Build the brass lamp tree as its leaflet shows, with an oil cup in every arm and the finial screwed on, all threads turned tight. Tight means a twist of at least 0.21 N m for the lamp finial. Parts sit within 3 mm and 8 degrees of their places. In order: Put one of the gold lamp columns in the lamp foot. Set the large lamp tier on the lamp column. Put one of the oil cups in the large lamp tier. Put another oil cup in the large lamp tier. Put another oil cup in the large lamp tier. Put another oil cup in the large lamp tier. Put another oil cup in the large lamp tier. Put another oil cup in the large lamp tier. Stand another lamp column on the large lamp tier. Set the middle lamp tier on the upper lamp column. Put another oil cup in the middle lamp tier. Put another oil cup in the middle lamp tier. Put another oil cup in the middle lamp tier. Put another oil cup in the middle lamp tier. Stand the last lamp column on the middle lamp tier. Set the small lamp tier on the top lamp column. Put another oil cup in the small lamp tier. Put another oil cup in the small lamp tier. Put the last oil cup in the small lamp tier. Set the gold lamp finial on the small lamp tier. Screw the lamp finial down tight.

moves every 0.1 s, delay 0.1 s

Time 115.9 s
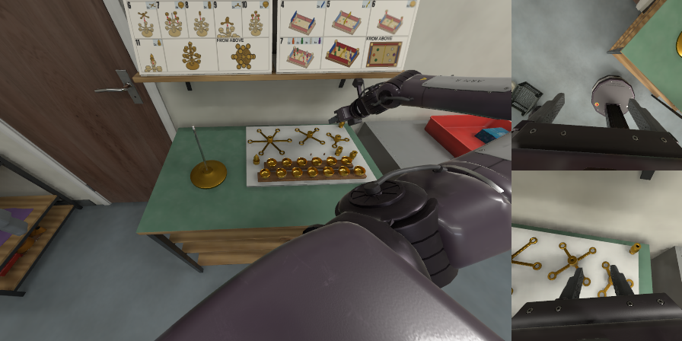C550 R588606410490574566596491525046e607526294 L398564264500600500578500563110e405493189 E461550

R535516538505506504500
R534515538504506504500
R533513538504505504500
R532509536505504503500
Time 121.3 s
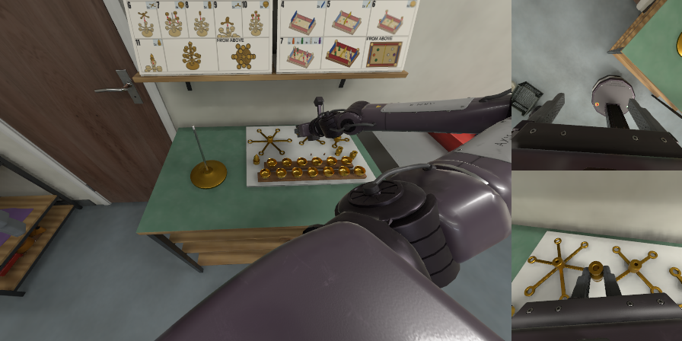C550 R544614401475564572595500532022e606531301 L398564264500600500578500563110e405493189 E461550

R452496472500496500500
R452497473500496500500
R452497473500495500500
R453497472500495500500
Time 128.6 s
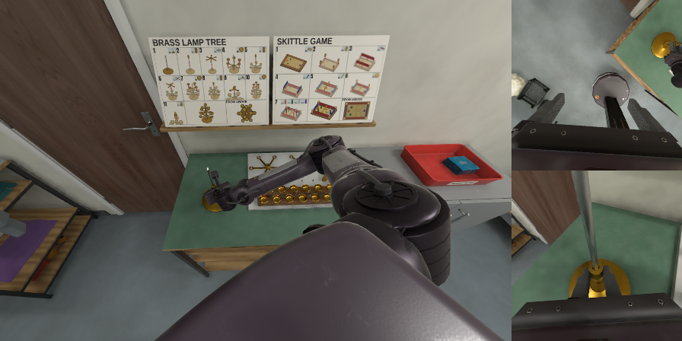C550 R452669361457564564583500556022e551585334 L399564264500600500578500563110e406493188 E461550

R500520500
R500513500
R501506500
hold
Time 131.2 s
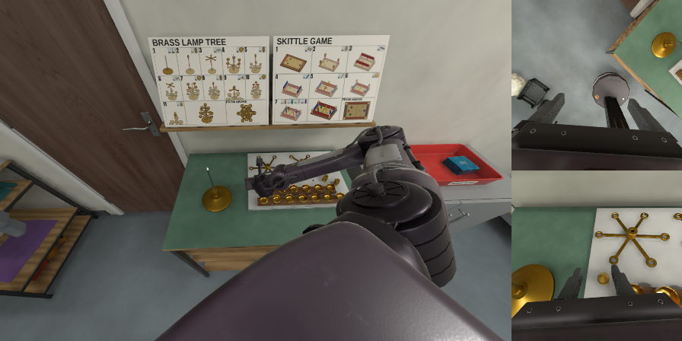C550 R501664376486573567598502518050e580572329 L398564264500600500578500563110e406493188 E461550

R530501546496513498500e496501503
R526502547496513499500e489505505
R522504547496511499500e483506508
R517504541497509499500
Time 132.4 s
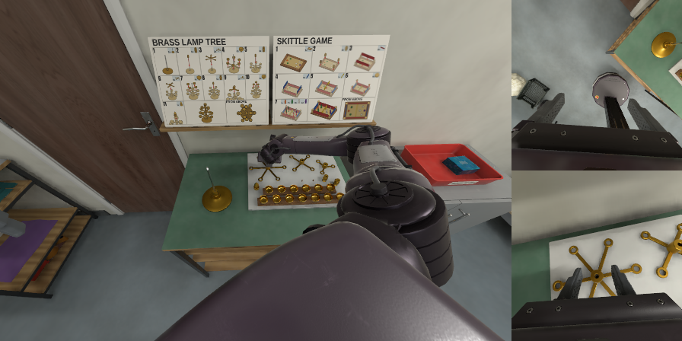C550 R518668409505579561600500491050e574574332 L399564264500600500578500563110e406493188 E461550

R499528498
R499524498
R500513498
R500503498
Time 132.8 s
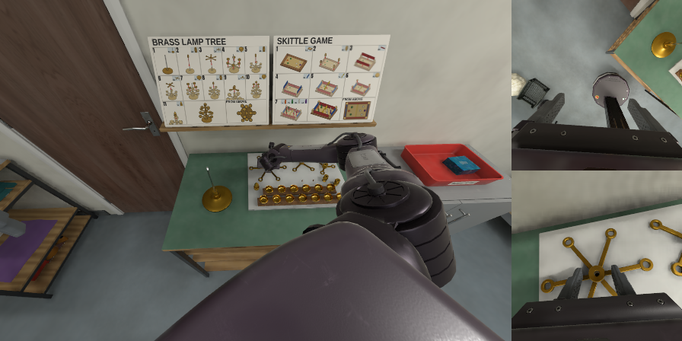C550 R518680409506579561600500491050e569579331 L399564264500600500578500563110e406493188 E461550

R500499498
hold
R500499499501500500460
R500499499501501500460
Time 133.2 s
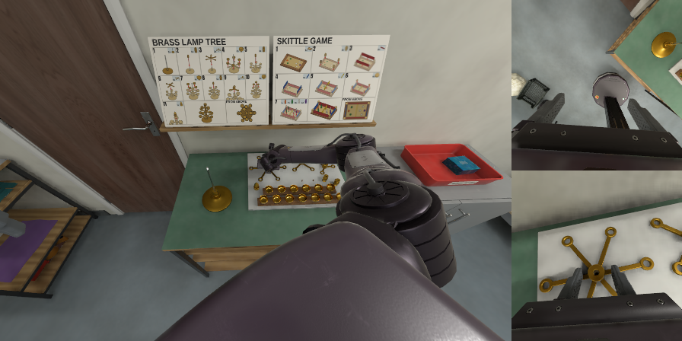C550 R518680409506579561600500491050e568580331 L399564264500600500578500563110e406493188 E461550

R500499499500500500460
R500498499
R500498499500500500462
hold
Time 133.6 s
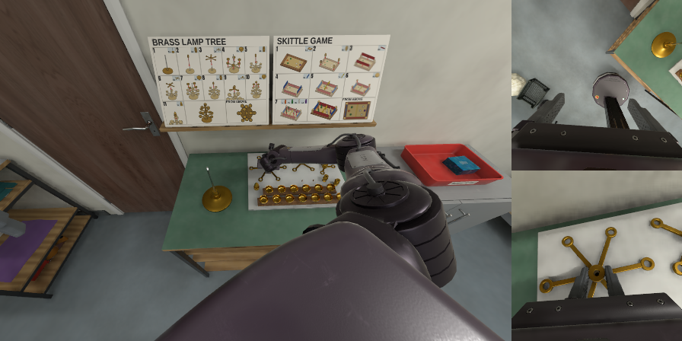C550 R518680409506579561600500491027e569580331 L399564264500600500578500563110e406493188 E461550

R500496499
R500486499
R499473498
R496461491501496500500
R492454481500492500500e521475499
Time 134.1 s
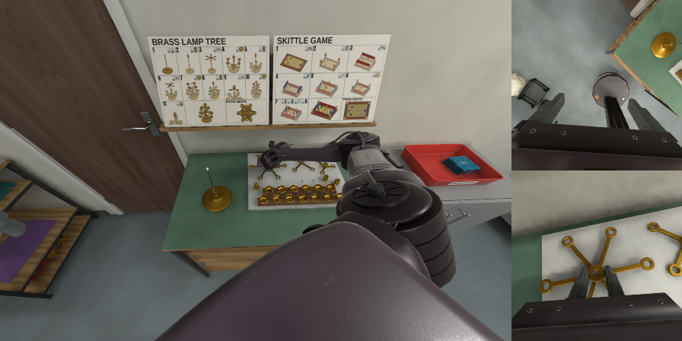C550 R518675408506579561600500491028e571578331 L399564264500600500578500563110e406493187 E461550

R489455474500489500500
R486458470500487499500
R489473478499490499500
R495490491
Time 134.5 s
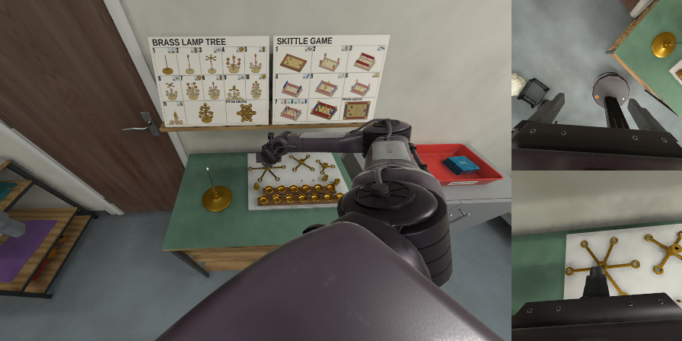C550 R513655399496578562600500507000e582567329 L399564264500600500578500563110e406493188 E461550

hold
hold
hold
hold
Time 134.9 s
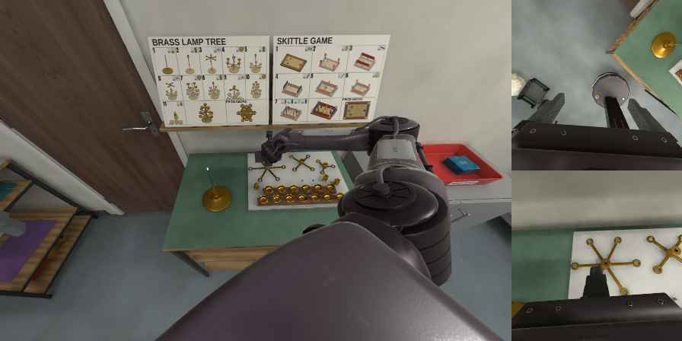C550 R512653397494579561599500510000e583566329 L398564264500600500578500563110e406493188 E461550

R503507503500503500540
R505517510500506500540
R507525516500509500540
R509527520501511500540
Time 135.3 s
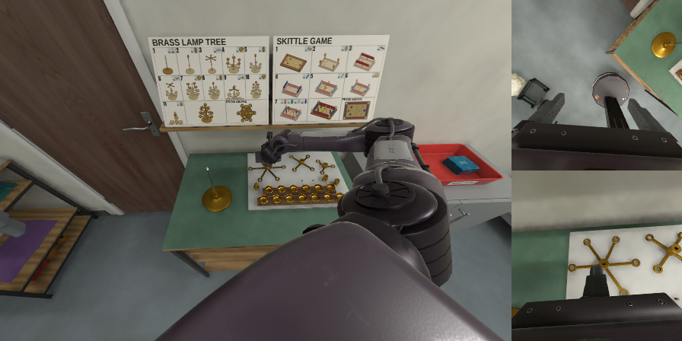C550 R513657400497579561600500506003e580568330 L399564264500600500578500563110e406493188 E461550

R509522518501509500532
R507513514500506500500
R504505506
hold
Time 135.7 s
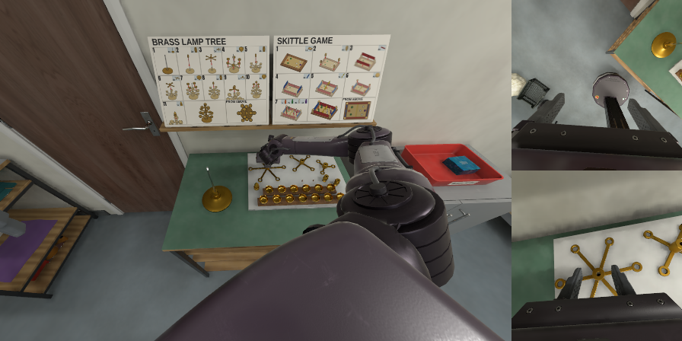C550 R517667407505579561600500492050e574574331 L399564264500600500578500563110e406493188 E461550

R500498498
hold
hold
hold
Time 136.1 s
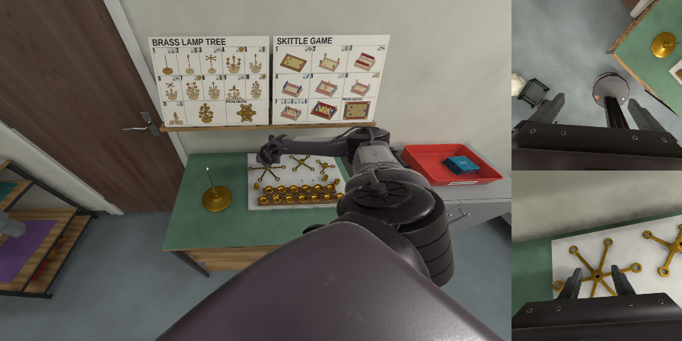C550 R517667408505579561600500492050e573574332 L399564264500600500578500563110e406493188 E461550

R499499499
hold
R500498499
hold
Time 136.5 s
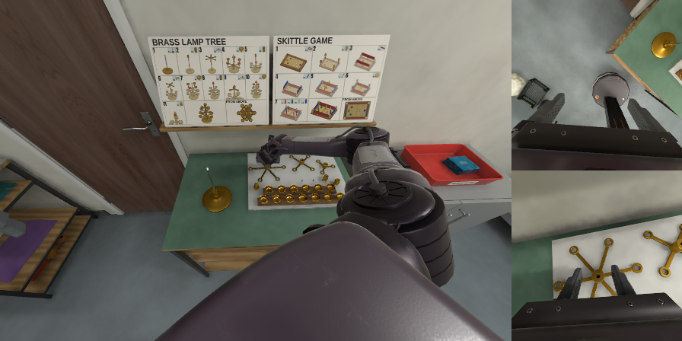C550 R517667408505579561600500492050e573574331 L399564264500600500578500563110e406493188 E461550

hold
R500499499
R500506499
R500518499
R500526499
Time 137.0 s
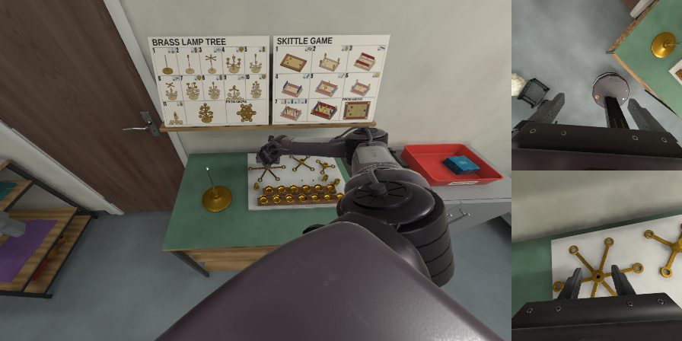C550 R517671408505579561600500492050e572576332 L399564264500600500578500563110e406493188 E461550

R500527498
R500519498
R500508498
Re496499502
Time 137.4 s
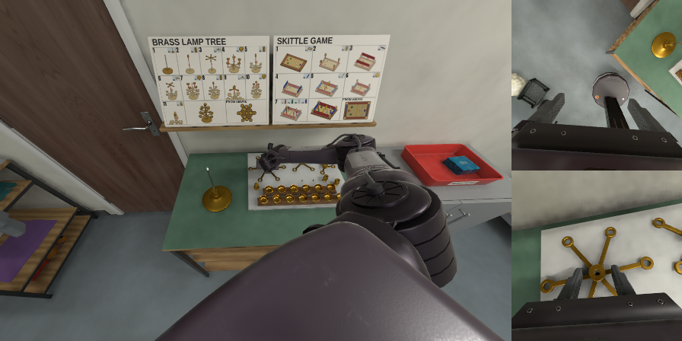C550 R517680408505579561600500492050e569580331 L399564264500600500578500563110e406493188 E461550

hold
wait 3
R501499499500500500460
R500499499500500500460
R500499499501500500460
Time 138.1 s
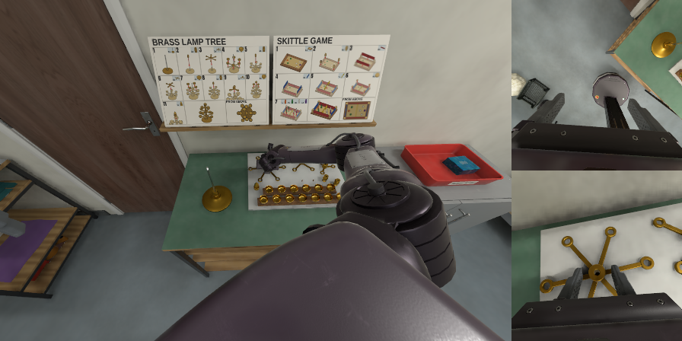C550 R517680408505579561600500492050e568580332 L399564264500600500578500563110e406493188 E461550

hold
R501498498500500500500
R500498499500500500463
hold
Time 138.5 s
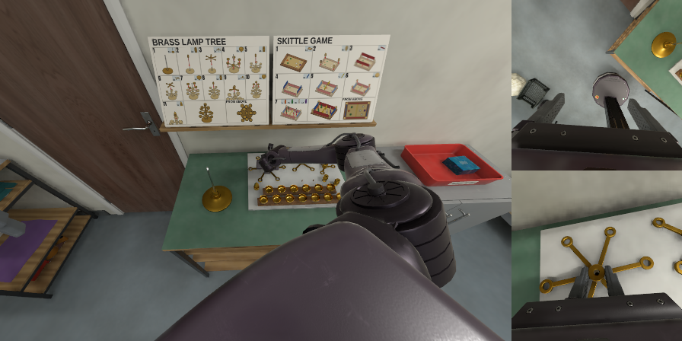C550 R517680408505579561600500492027e568580331 L399564264500600500578500563110e406493188 E461550

hold
R500496499
R500487499
R499474498
R497461491500497500500
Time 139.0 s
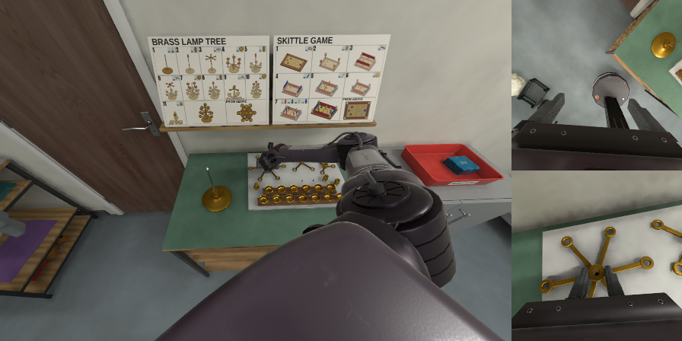C550 R517677408505579561600500492027e569579331 L399564264500600500578500563110e406493187 E461550

R493453482500492500500
R489451475501489500500
R486455470501487500500
R483458468500486500500
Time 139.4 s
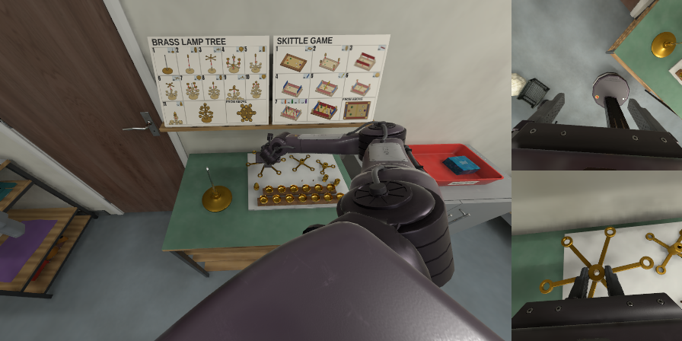C550 R513658400497579562600500505027e579570330 L399564264500600500578500563110e406493188 E461550

R480459467500486500500
R477459467500485500500
R476461467500484500500
R474461467500484500500
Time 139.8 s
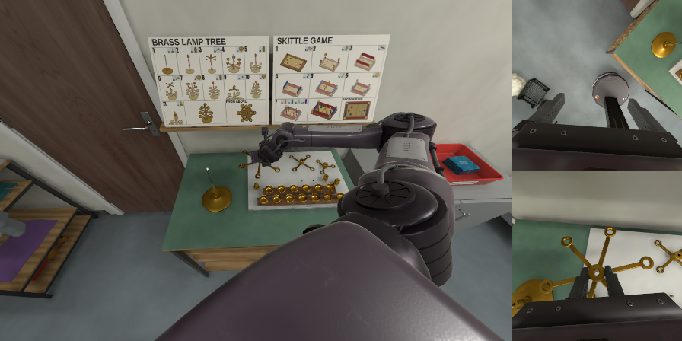C550 R503639384482579558595500530027e588561326 L399564264500600500578500563110e406493188 E461550

R471462467501484500500e500491502
R467464469501483501500
R463466472500483501500
R459469474500484500500
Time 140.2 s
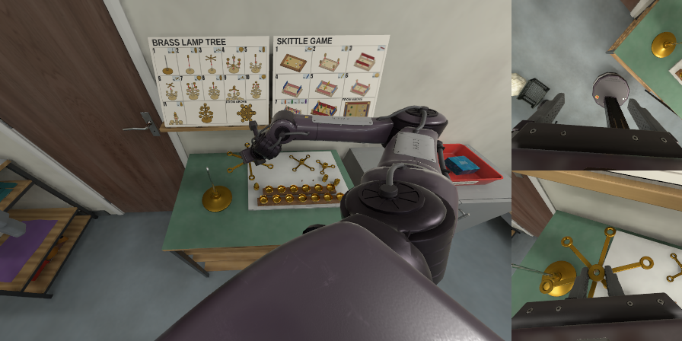C550 R491625373469579553586500550027e588558326 L399564264500600500578500563110e406493188 E461550

R455473476500484500500
R452480479500485500500
R450486483500486500500e462508519
R450496487501487501500e461509515
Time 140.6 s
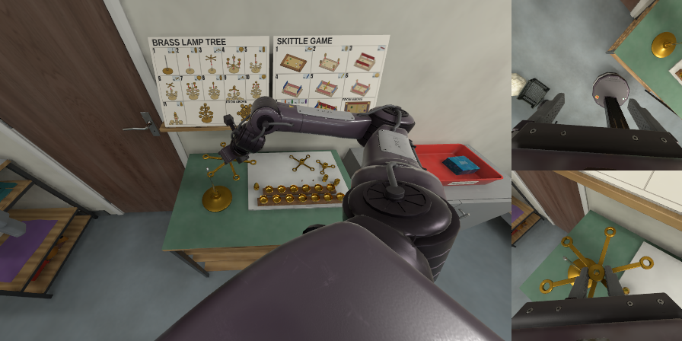C550 R471616363458579544572500569027e577561333 L399564264500600500578500563110e406493188 E461550

R453505490501489501500e464511512
R465510494500492501500
R478510497500494500500
R491506498
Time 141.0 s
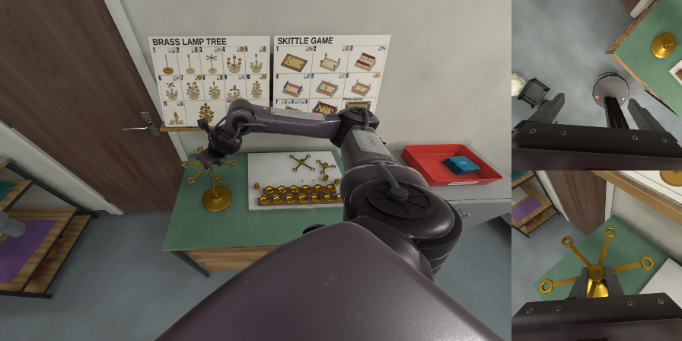C550 R452619360451579537560500580027e562566338 L399564264500600500578500563110e407493188 E461550

hold
hold
R501498499
R500500499
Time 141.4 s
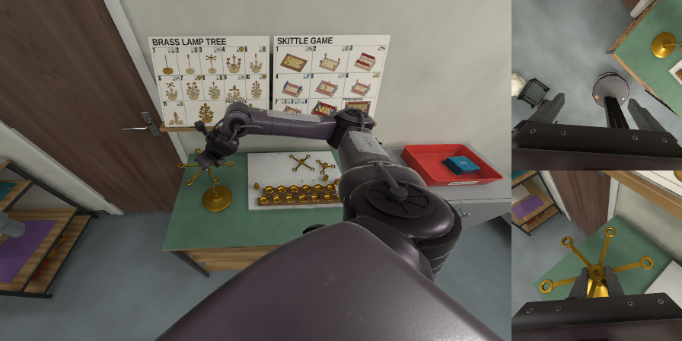C550 R451620360451579537559500580027e561566339 L399564264500600500578500563110e406493188 E461550

R500505499
R501511499
R501517498
R501522498
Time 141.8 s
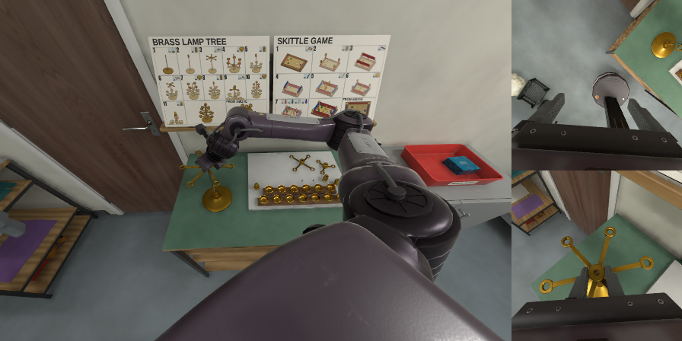C550 R451624360451579537560500580027e561568338 L399564264500600500578500563110e406493188 E461550

R501531499
R501537499
R500540499
R500540499e496512497
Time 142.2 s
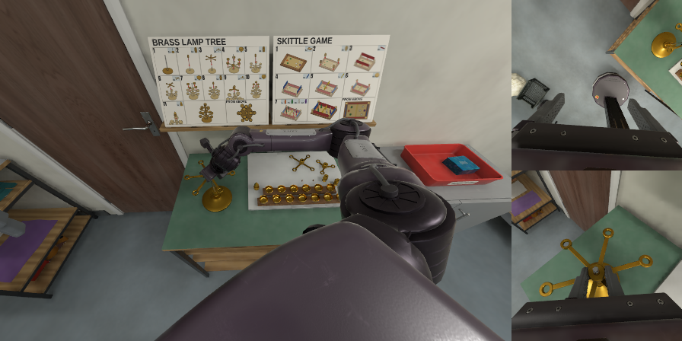C550 R451639360451579537559500580027e562573337 L399564264500600500578500563110e406493188 E461550

R500540499e495512497
R500540499e493513497
R500534499
R500527499
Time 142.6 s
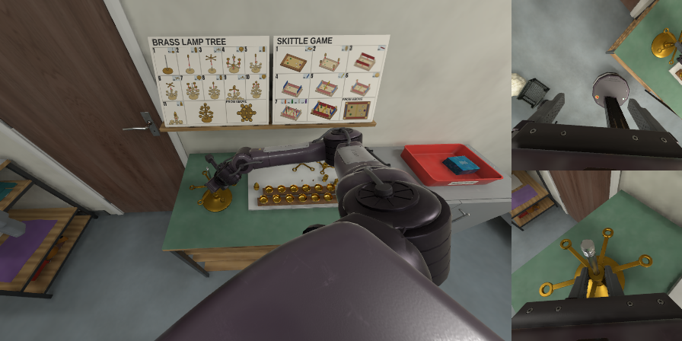C550 R451657360451579537559500580027e560578335 L399564264500600500578500563110e406493188 E461550

R500518499
R500511499
R500504499
R500500499
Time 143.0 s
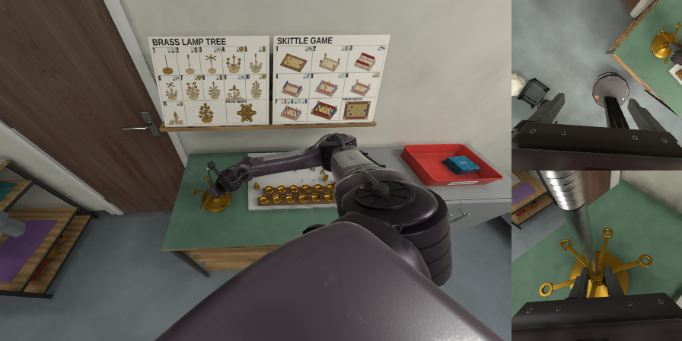C550 R451665360451579537559500580027e558582334 L399564264500600500578500563110e406493188 E461550

hold
hold
R500500499500500500525
hold
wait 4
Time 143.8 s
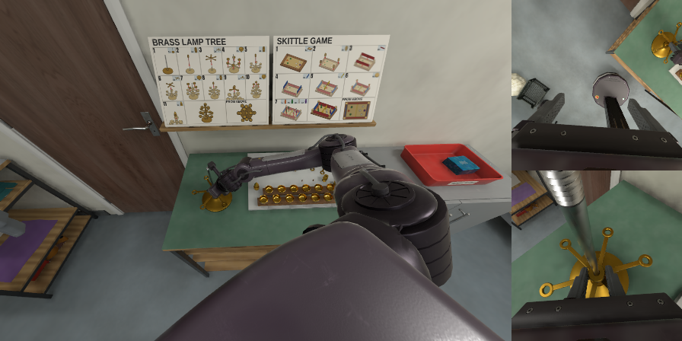C550 R451665361450579537560500580037e558582334 L399564264500600500578500563110e406493188 E461550

hold
hold
R505494497
R510485493
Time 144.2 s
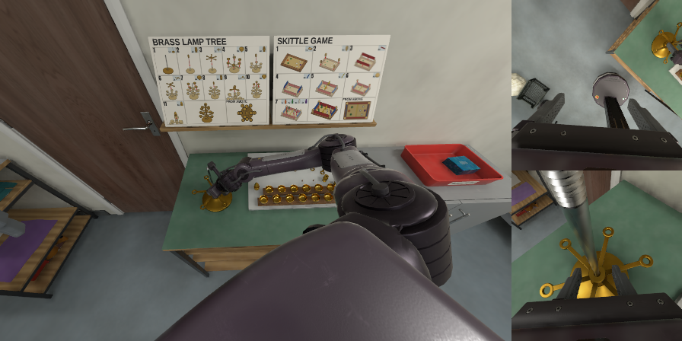C550 R451665360451579537560500580052e558582334 L399564264500600500578500563110e406493188 E461550

R521482491500502500500
R536485492499507500500
R548490495498511500500
R554496497498513500500e534481491
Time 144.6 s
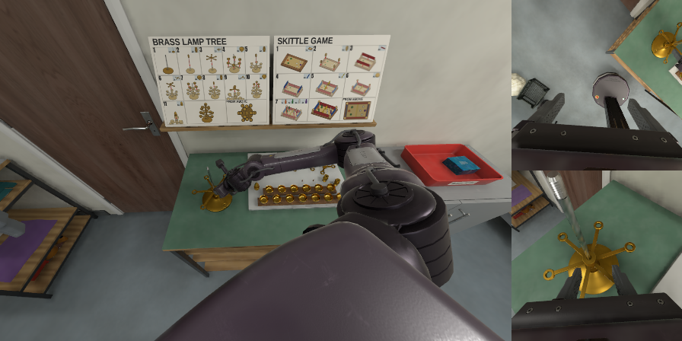C550 R463659357454579539565501576052e568578333 L399564264500600500578500563110e406493188 E461550

R555500499498514500500
R554502500497515500500
R554502501497516499500
R555502501497517499500
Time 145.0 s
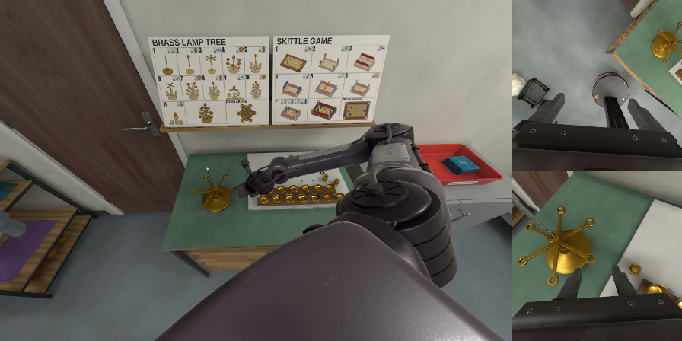C550 R487659357463581545580503559052e583569328 L398564264500600500578500563110e406493188 E461550

R555503500497517499500
R555504500497517499500
R555504500497518500500
R554504500497518500500
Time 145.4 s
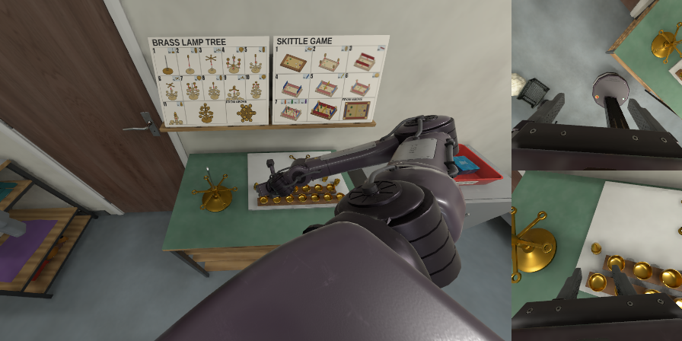C550 R512661358477584549593505536052e593560321 L398564264500600500578500563110e406493188 E461550

R553504499497518499500
R553504499497518499500
R553504499497518499500
R554504499497518499500
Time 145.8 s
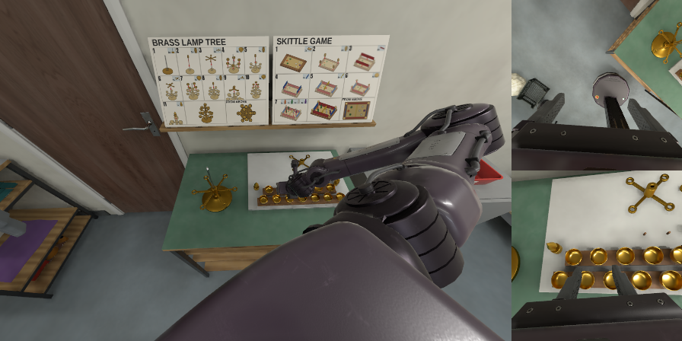C550 R536663358491586550600505508052e599551316 L398564264500600500578500563110e406493188 E461550

R554505499497517499500
R555505499497517499500e507488489
R555504499497517500500
R554504499497517500500
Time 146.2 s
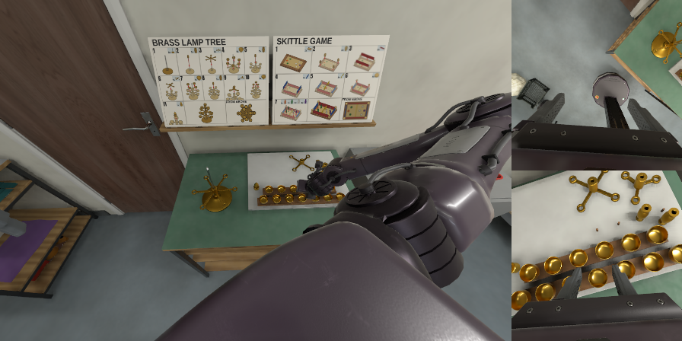C550 R560665358505589546598504481052e603543311 L398564264500600500578500563110e406493188 E461550

R555505498497517499500
R554505498497516499500
R553504497498514499500
R552504497498513499500
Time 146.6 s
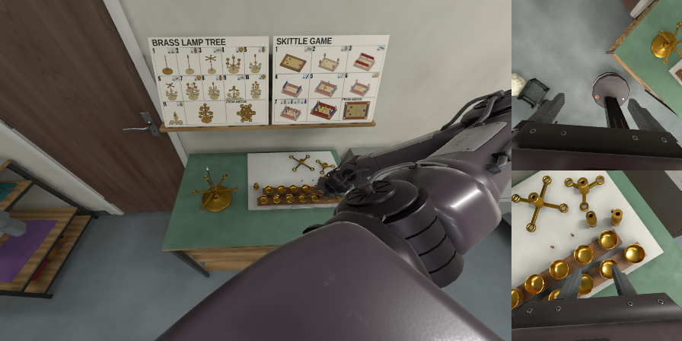C550 R584668358517591539590502457052e604539307 L398564264500600500578500563110e405493189 E461550

R544503498498511500500
R532502497499508500500
R519501498499504499500
R508500498
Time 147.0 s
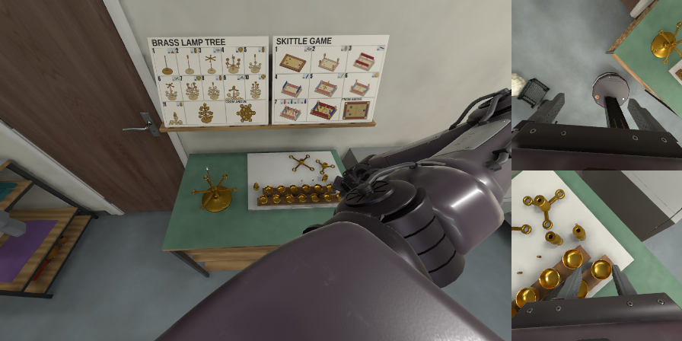C550 R601669358522591534583501444052e604537306 L398564264500600500578500563110e405493189 E461550

R501499499500500500500
hold
hold
R500508498
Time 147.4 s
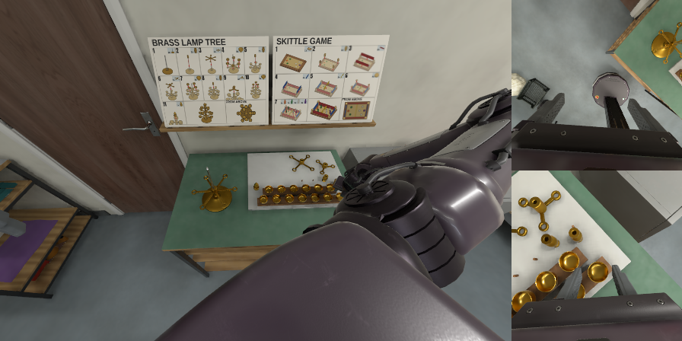C550 R602669357523591533583500444052e605537306 L398564264500600500578500563110e405493189 E461550

R500517498
R500519499
R500516499
R500509498
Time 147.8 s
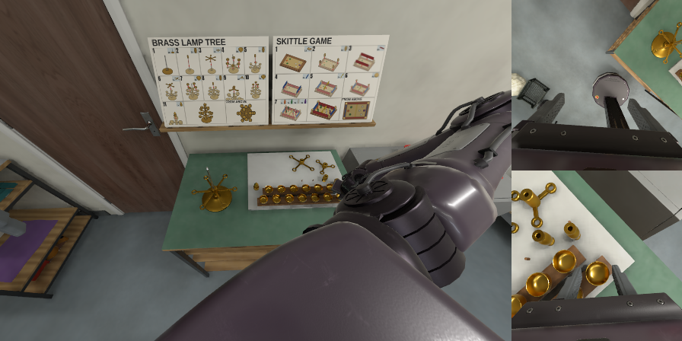C550 R603677357523591533583500444052e603542310 L398564264500600500578500563110e405493188 E461550

hold
hold
hold
hold
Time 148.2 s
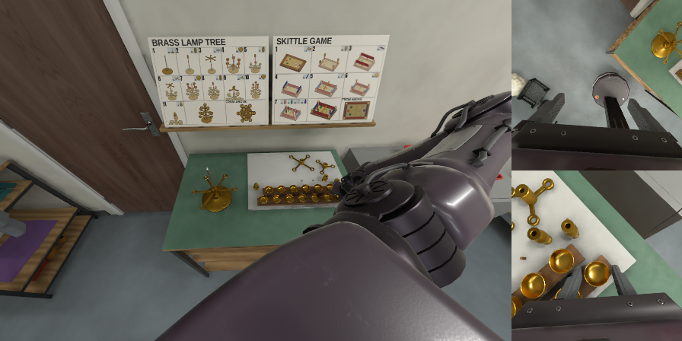C550 R603678357523591534583500444052e603543310 L398564264500600500578500563110e405493188 E461550

R500499499500500500460
R500499499500500500460
R499499499500500500460
hold
hold
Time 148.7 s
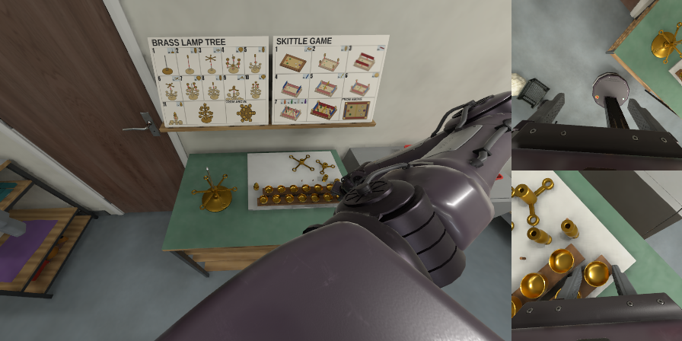C550 R603678357523591533583500444051e603543310 L398564264500600500578500563110e405493188 E461550

R500499499501500500490
R500493499501500500490
R500481498500500500490
R491473497500499500500
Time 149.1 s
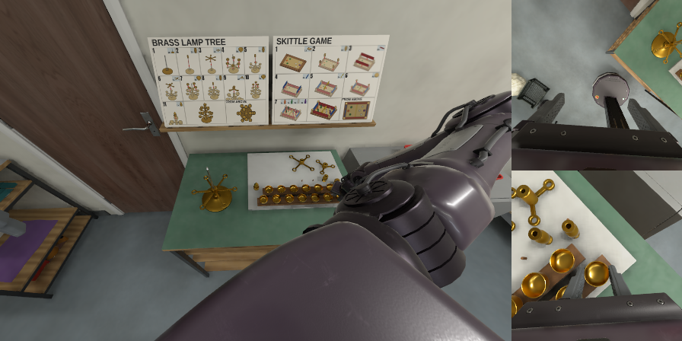C550 R602677357523591534583500444040e603542310 L398564264500600500578500563110e405493188 E461550

R475472494500496500500
R460476493500493500500
R452482492500492500500
R449488491500491500500
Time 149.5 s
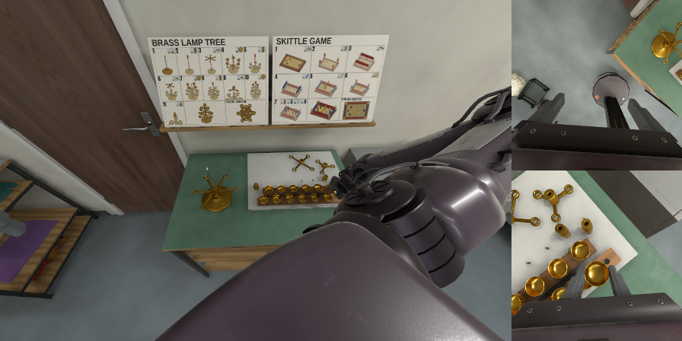C550 R590665355520591535587500450040e605535305 L398564264500600500578500563110e405493189 E461550

R448490491500490500500
R448491491500490500500
R448492491500490500500
R447492490500489500500
